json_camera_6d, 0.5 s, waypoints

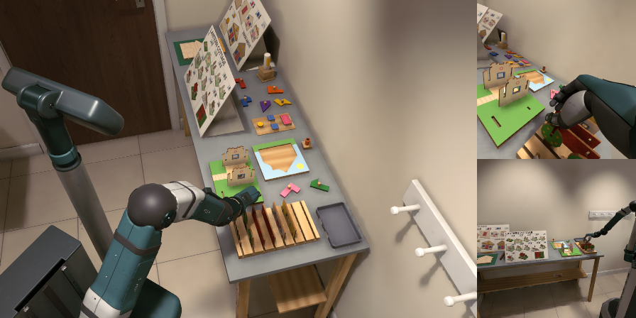R 22 138 1405, -6 25 97, 85 -50 18, 15, tips 15 32 124, 21 61 126, 4 61 125. Base. Camera 2072, 1 -65 -76
{"arm": {"position": [0.022, 0.138, 1.405], "rotation": [-0.529, -0.828, 0.187, 0.847, -0.499, 0.183], "gripper": 0.015, "thumb": [0.015, 0.032, 0.124], "index": [0.021, 0.061, 0.126], "middle": [0.004, 0.061, 0.125]}, "base": [0.000, 0.000, 0.000]}

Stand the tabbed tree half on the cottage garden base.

{"arm": {"position": [0.027, 0.178, 1.392], "rotation": [-0.260, -0.964, 0.053, 0.961, -0.253, 0.113], "gripper": 0.014, "thumb": [0.015, 0.032, 0.124], "index": [0.021, 0.061, 0.126], "middle": [0.004, 0.062, 0.125]}, "base": [0.000, 0.000, 0.000]}
